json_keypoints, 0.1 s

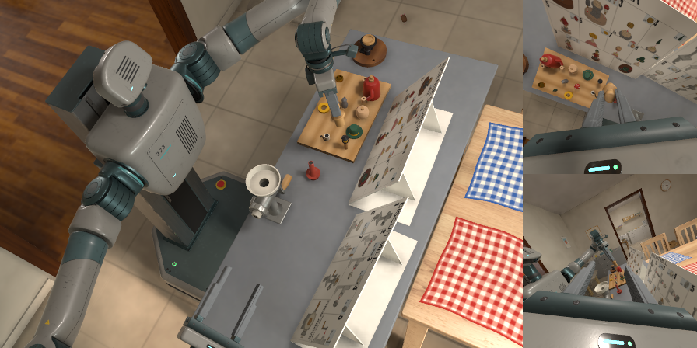R 543 -295 1189, -1 100 0, 84 1 -55, 70. L 499 269 1056, 17 -5 -98, 53 -84 13, 26. Base. Camera 925 -473 2275, -37 34 -86, 87 46 -19
{"right": {"points": [544.2, -415.3, 1189.4, 505.7, -295.6, 1213.9, 580.7, -295.0, 1164.7]}, "left": {"points": [478.1, 274.9, 1174.4, 511.0, 250.4, 1059.3, 486.8, 288.6, 1053.3]}, "base": [0.0, 0.0, 0.000]}

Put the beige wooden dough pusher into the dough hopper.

{"right": {"points": [544.3, -415.7, 1189.2, 505.7, -296.0, 1213.7, 580.8, -295.4, 1164.6]}, "left": {"points": [461.7, 210.3, 1184.2, 484.3, 195.9, 1066.8, 473.8, 213.1, 1064.4]}, "base": [0.0, 0.1, 0.000]}
